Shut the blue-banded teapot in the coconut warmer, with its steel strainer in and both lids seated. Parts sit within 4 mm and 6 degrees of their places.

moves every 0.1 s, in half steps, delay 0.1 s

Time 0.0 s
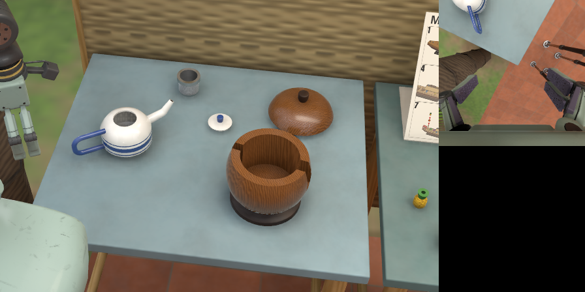C547 R415720464500600501534501406120e346696419

hold
B502497500
B506491500
B512482500
B517474499
B522468499
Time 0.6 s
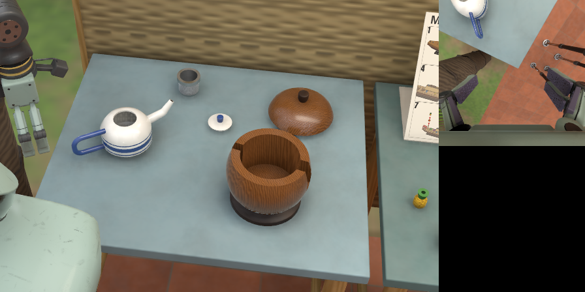C547 R423720468501600501534501406120e353696423

B524465500
B525463500
B523465499
B521469499
B517475500
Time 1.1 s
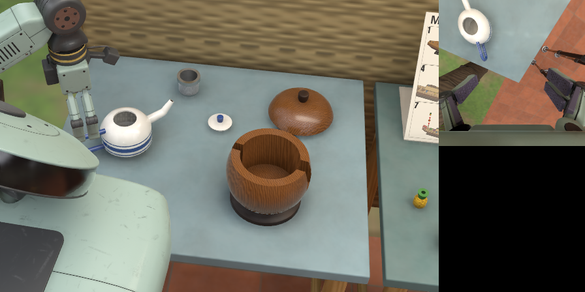C547 R444720477500600501533501406120e374696432

B512483500
B506492500
hold
hold
hold
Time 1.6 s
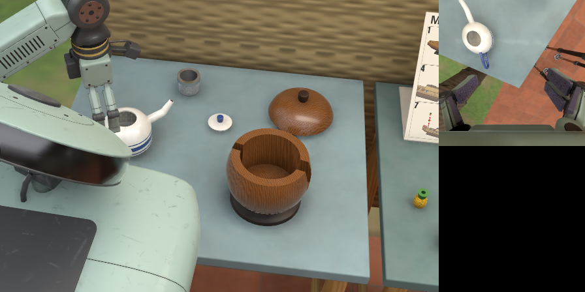C547 R448720479500600501534501406120e379696435

hold
R494522514504520508500e500492492
R483546526508542514500e498502496
R477562535511556518500e492512496
R475568541517566519500e486522492
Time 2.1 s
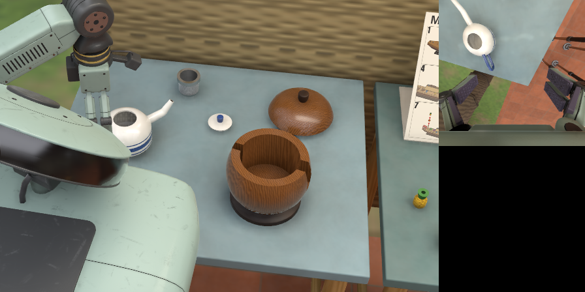C547 R446729484493599507507507401120e378697434

R475568541519568519500e478536489
R475570543522570517500e473536473
R477570543524568513500e467548463
R479568541526568511500
R481564537524564507500
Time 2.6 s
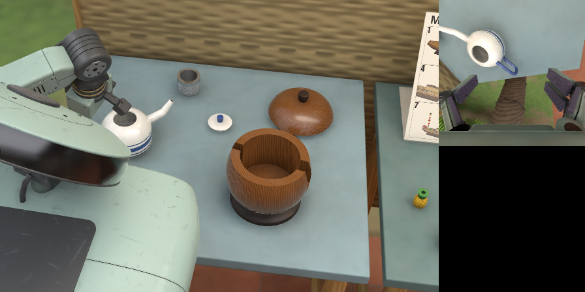C547 R439747496491594533445523420120e371709428

R483556534522556505500
R487540524516542502500
R492524516510528500500
R494514510506516498500
R496510506504508498500
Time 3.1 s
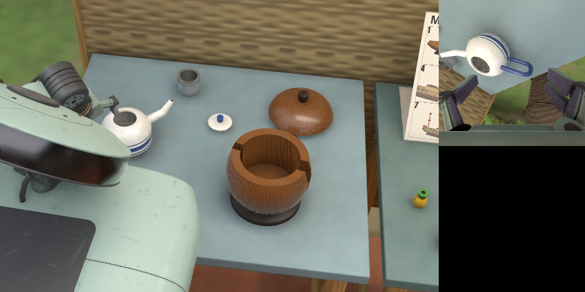C547 R436757502503589545421530446120e366724421

hold
hold
R500500500500500500500
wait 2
R502520510
R501540520
R503550526
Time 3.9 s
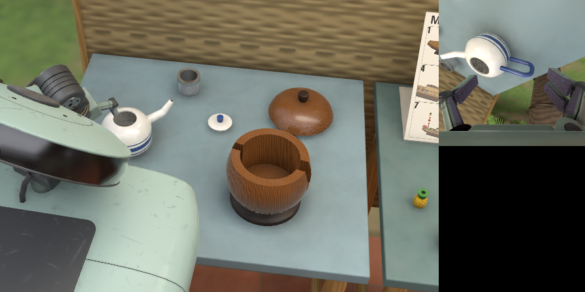C547 R436760504504589546420531448120e366728420

R503548524
R503544520
R502536516
R500524512
R500512508
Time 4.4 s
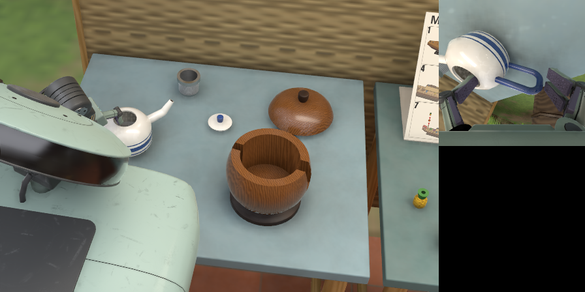C547 R437772509504589546420531448120e366733424

hold
R500502502
hold
hold
hold
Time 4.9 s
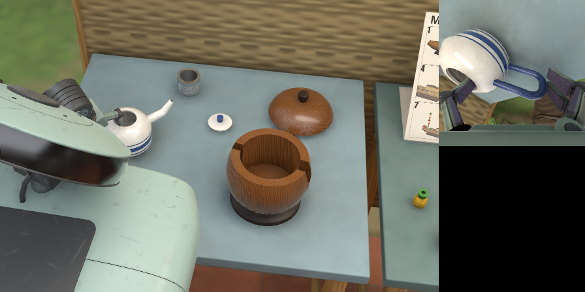C547 R437773510504589546420531448120e366734424

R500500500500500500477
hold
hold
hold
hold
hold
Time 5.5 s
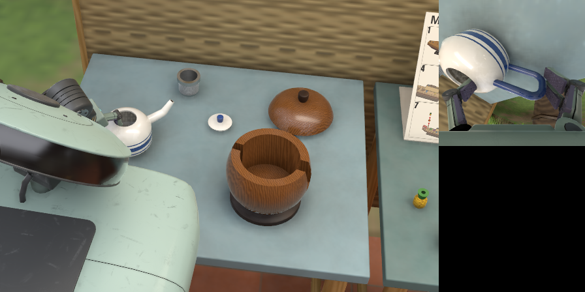C547 R437773510504589546420531448112e366734424

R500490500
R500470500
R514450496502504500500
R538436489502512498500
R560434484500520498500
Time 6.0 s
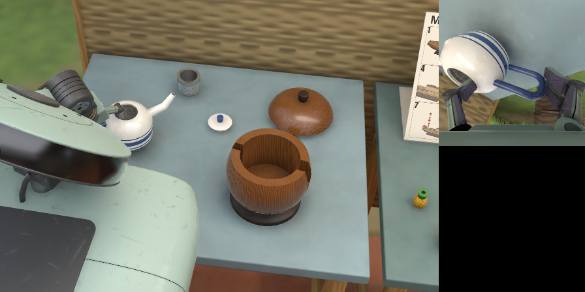C547 R440764509506589546418530451113e367728426

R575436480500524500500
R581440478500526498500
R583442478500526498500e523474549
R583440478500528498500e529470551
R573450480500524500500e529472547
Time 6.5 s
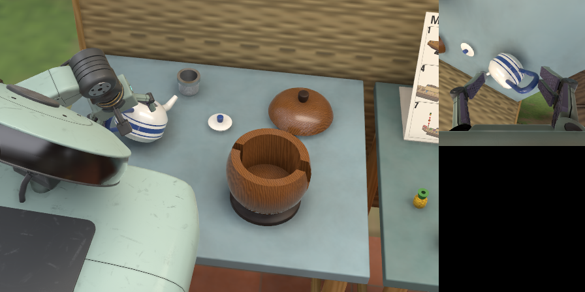C547 R461747503516589543409530472097e373718439

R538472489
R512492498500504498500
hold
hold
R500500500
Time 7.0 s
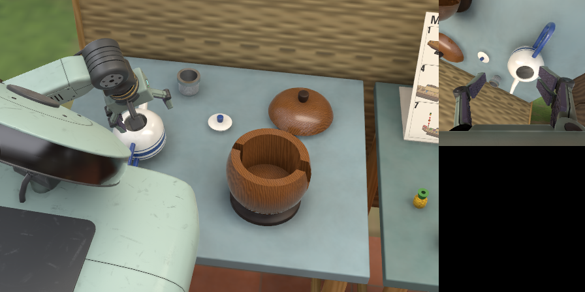C547 R467744502519589542408531477097e376717442

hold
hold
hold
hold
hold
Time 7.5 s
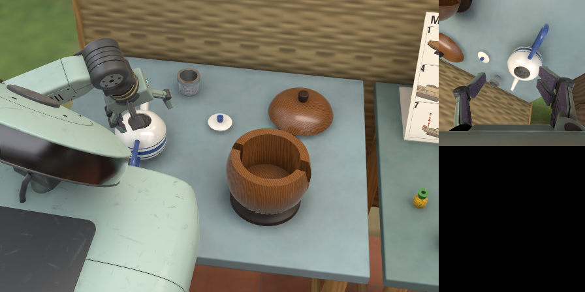C547 R467744502519589542408531477097e376717442

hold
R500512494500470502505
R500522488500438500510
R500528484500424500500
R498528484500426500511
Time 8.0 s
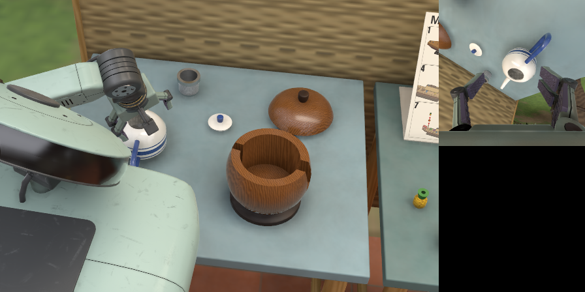C547 R467748500503589546422531445107e380707445

R498526484500428500500
R498526484500426500506
R498528484500424500500
R500526484500426500504
R500520486500440500500
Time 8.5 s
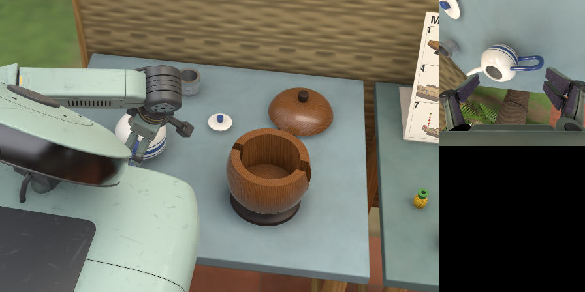C547 R466755496473589538474531409118e394693455

R500516488500454500500
R500512492500470500500e521498519
R500506496500482500500
R500504498500490500500
hold
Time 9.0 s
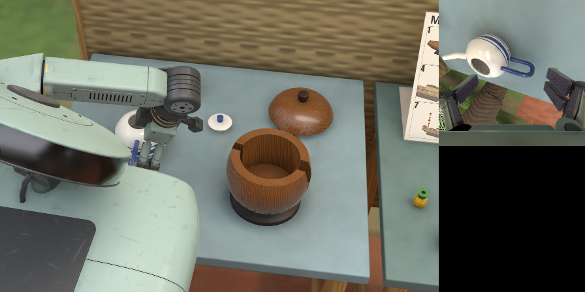C547 R466758494464589529500531405119e400691459

hold
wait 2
R492520506
R484540512
R480548515
R480546515
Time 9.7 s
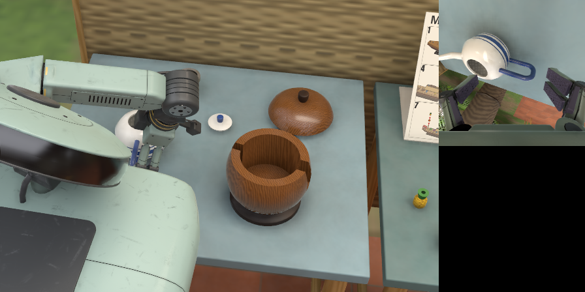C547 R464763495464589529499531405119e399694460

R482542513
R486534512
R490524508
R494514504
R498506502
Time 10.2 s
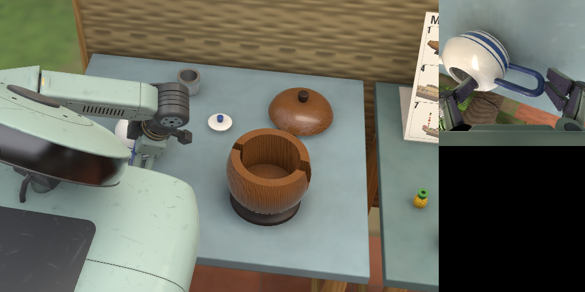C547 R460773498464589529500531405119e397698460

hold
R500500500
hold
hold
R500500500500500500477
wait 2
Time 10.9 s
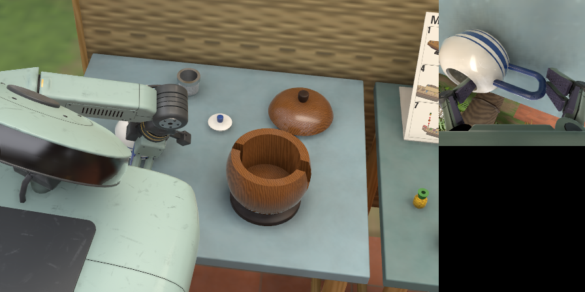C547 R460773499464589529499531405118e396698460

hold
hold
hold
R500494500
R500484500
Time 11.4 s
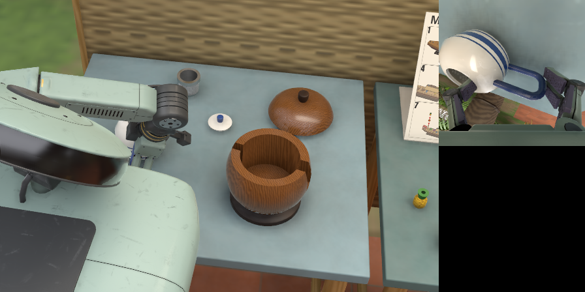C547 R460773498464589529499531405111e396698460

R500472500
R500464500
R500464500
R500474500
R500486500
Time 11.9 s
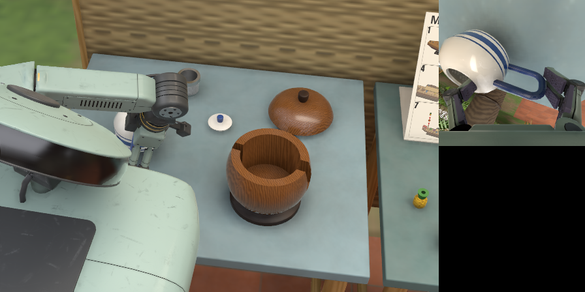C547 R460765498464589528500530405111e396695458

R500492500
hold
hold
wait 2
R506480500502506500500
R516460498502514500500e498496496
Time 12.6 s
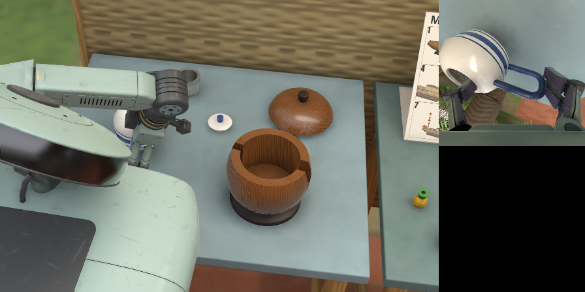C547 R460764498464589529499530405111e396694457

R534444495502532500500e494520508
R550438491502548500500e496522510
R558434490502554500500
R560430490502558500500
R560434492502558500500
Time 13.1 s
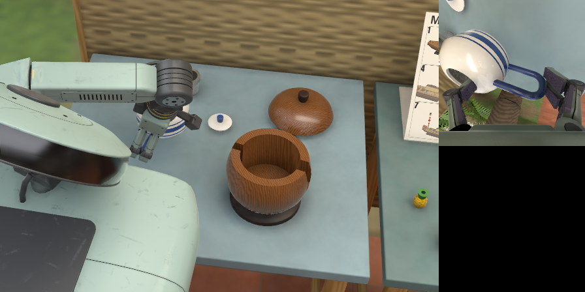C547 R472748496478589541463531412111e396696458

R560442492500558500500
R562450490502558500500
R562458488502558498500
R560468490502558498500
R562474490500558498500
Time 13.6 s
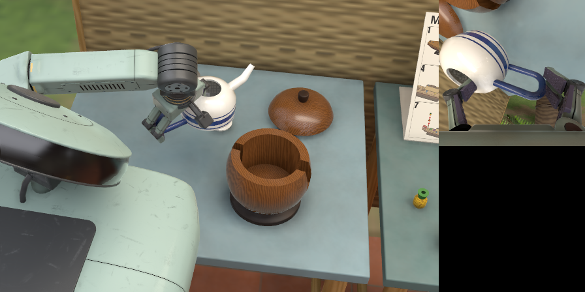C547 R487735494500589546425530441111e398697461

R562484488500558498500
R562492488502558498500
R562500488502558498500e515532526
R560504488500558498500e517530525
R560504488500558498500
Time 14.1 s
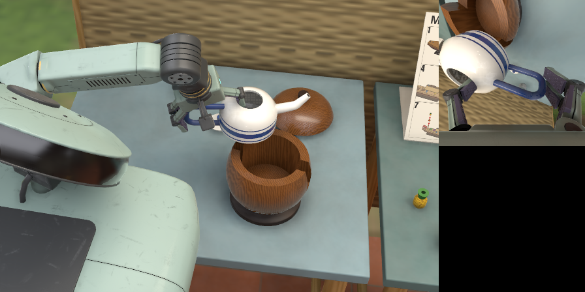C547 R505732490526589538405530495111e404706469

R556506488500554498500
R540512491500538498500
R520516495500520498500
R506512496
R500506498
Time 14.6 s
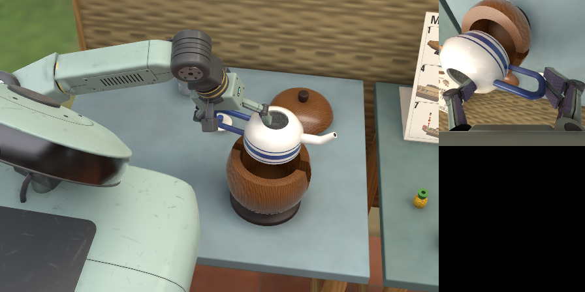C547 R516736488538589526409530529111e408713474

R500502500
R500500500498500498500
hold
hold
hold
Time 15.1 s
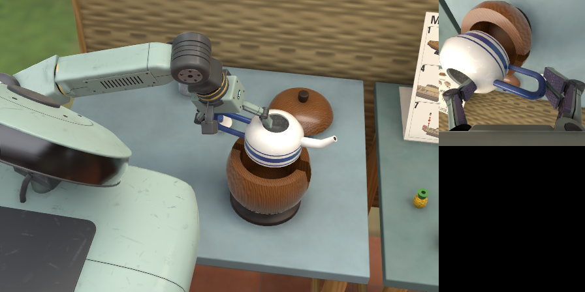C547 R516736488538589526409531529111e408713474

R496508498498500498500
R494520496496502498500
R496532496496502498500
R498542498
R500548500
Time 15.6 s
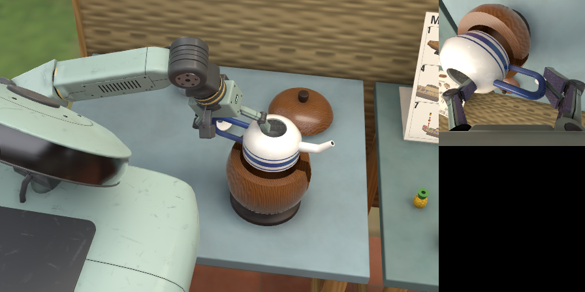C547 R515742487539589524410532529111e406718474

R500552498
R498550498
R498548498
R500542500
R500538500
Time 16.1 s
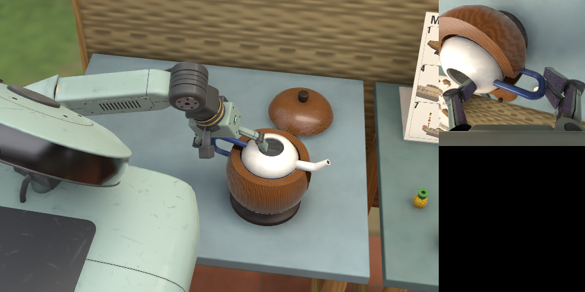C547 R515756487539589524410532529111e404725474

R500530500
R498524500
R498516500
R500508498
R500504498
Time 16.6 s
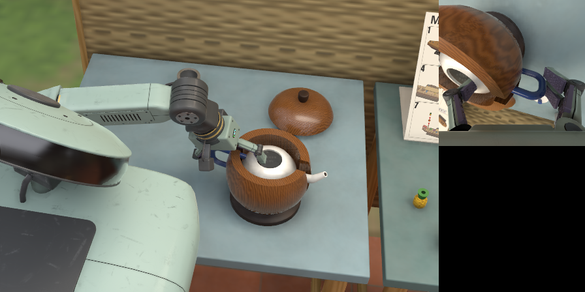C547 R515763487539589524410532529111e403728474

hold
hold
R500502500500500502510
hold
hold
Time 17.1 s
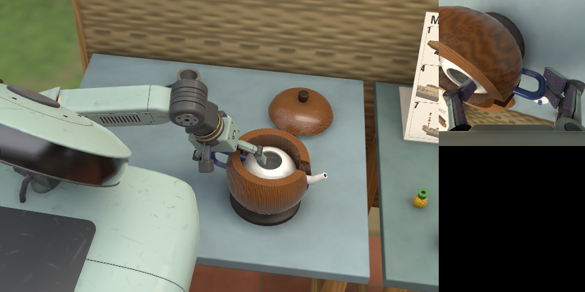C547 R515763487538589524410531529112e403728474

hold
hold
hold
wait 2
R490474494
R478448489498496500497
